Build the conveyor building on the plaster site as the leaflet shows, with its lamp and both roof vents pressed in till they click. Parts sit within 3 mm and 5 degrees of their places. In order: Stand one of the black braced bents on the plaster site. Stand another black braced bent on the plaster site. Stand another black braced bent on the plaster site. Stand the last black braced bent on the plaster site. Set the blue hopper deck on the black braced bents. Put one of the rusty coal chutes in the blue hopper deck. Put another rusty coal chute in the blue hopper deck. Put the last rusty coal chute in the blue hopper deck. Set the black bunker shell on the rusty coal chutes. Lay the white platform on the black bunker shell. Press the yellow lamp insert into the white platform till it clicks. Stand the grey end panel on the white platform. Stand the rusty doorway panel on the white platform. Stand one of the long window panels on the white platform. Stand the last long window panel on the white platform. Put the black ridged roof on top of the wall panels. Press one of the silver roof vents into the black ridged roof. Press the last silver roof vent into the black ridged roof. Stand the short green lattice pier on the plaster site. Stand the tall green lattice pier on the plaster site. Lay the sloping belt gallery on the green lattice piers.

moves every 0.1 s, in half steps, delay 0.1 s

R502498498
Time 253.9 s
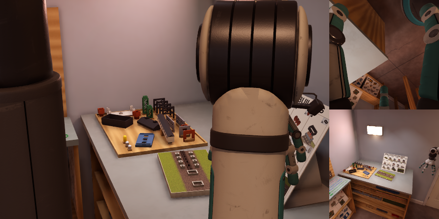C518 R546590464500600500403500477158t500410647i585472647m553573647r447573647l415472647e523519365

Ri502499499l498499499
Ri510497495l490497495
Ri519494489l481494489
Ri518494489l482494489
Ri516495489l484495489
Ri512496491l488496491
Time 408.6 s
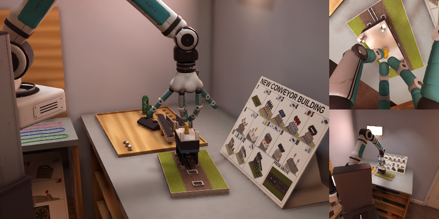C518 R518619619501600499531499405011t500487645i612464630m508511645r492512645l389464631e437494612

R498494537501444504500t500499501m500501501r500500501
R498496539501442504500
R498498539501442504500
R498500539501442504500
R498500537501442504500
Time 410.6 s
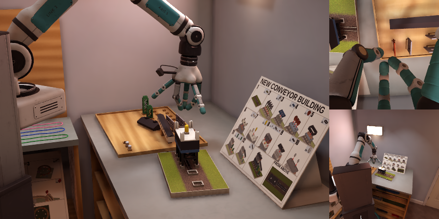C518 R517623661488599496563510577014t500485647i612464630m509513647r491512647l387463629e446505631

R498516537507442505500
R498518537507442505500
R498522537507444505500
R498526537509444505500
R498532537509444505500
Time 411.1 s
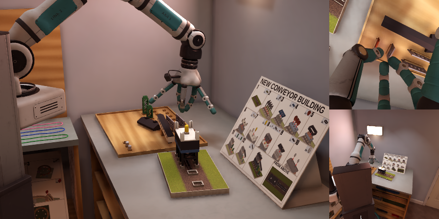C518 R517629671486599495515507599014t500485647i612464630m509513647r491512647l387463629e449511637

R497538535509448505500
R498542529507456505500
R499548518505472503500
R497548509502486502500
R496530503502494500500
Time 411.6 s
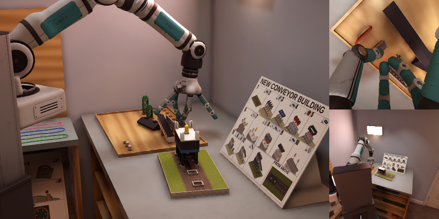C518 R517640679483598494473501596014t500485647i612464630m509513647r491512647l387463629e454520642

hold
R500498498
hold
R500500498
R498510498
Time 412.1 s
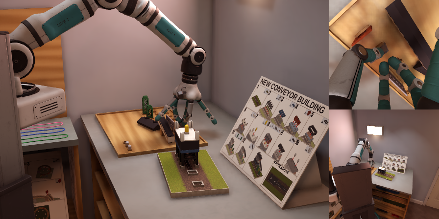C518 R517644680483598495470500595014t500485647i612464630m509513647r491512647l387463629e455523643

R498520498502498500500
R498522498
R500518498
R500510498
hold
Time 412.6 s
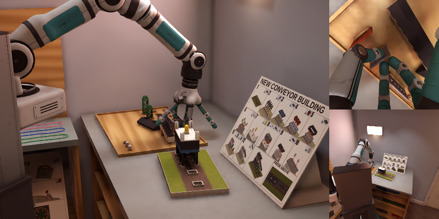C518 R517648680483598495469499595014t500485647i612464630m509513647r491512647l387463629e456525644

hold
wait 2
Rt500503500m498496500r502497500
Rt500505500m497495500r503496500
Rt500505500r503496500
Rt500505500m496495499r503495500
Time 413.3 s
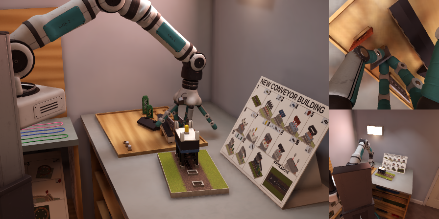C518 R517649680483598495469499595008t500488647i612464630m507510648r493510647l387463629e456526644

Rt500505500m495494501r504495501
Rm495494501r505494501
Rt500503498i499500501m496496497r504497497l501500501
Rt500503497i495501504m496497494r504497495l504501503
R498494498i494502505l505501504
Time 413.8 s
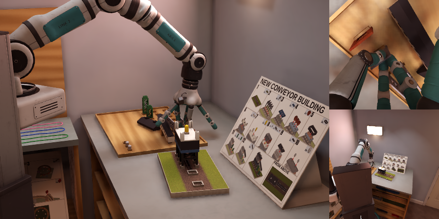C518 R517649680483598495469499595002t500491648i612464630m506507650r494507650l387463629e456525644

R498486498l505502504
R498478498i494502505m497497497l506502505
R498474498t500502499
R498476500i496501503l505502504
hold
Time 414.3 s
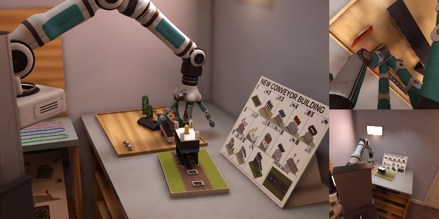C518 R517645679483599495469499595003t500492646i604466637m507508647r494508648l395466636e455523643

hold
hold
Ri499500500l501500501
R497494496
R497474492
R498450484500502500500
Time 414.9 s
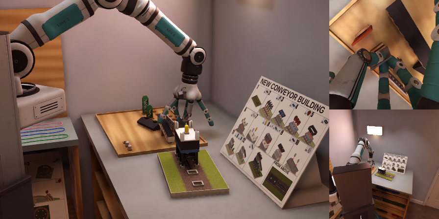C518 R517643679483598495469499595003t500492646i601467638m507508647r494508648l398467638e455522643

R497432466500504500500
R496422444500506500500l500500499
R494420420498508500500
R493420400498510500500
R493428390498510500500
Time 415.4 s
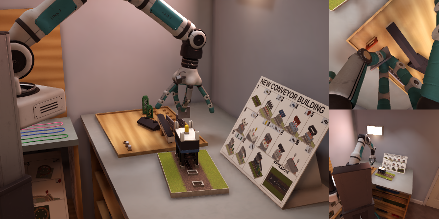C518 R516625665483599496474500597003t500492646i601467638m507508647r494508648l399467638e449510635

R493436386498510498500
R493448390498510500500l500500501
R492460396498510500500
R495478412498510500500
R494492432498506500500
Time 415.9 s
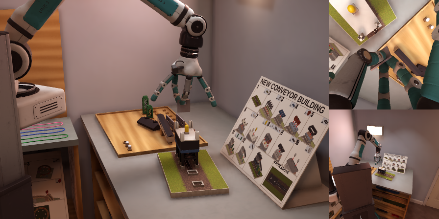C518 R515611637484599497484501599003t500492646i601467638m507508647r494508648l398467638e440497620

R496510458498504500500
R497522478l499500499
R499518492
hold
Rl501500500
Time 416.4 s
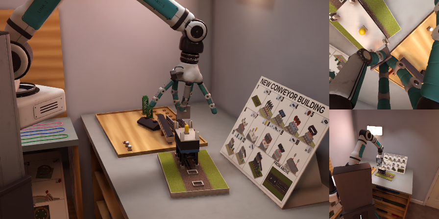C518 R515614629484599496487501599003t500492646i601467638m507508647r494508648l398467638e440497616

hold
hold
R496502499
R496508499
R496510499
R498508498
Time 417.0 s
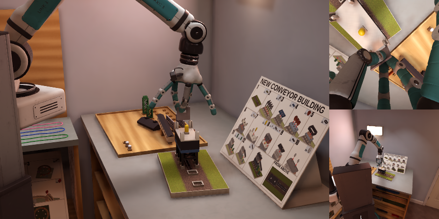C518 R514615629484599496486501599003t500492646i601467638m507508647r494508648l399467638e441497616

R498508498
R498510498500500498500
R498512500
R498512500
R498512498
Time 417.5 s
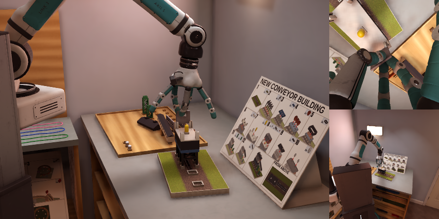C518 R514619629484599496486502599003t500492646i601467638m507508647r494508648l399467638e442498616

R498512498
R498512498
R498512498
hold
hold
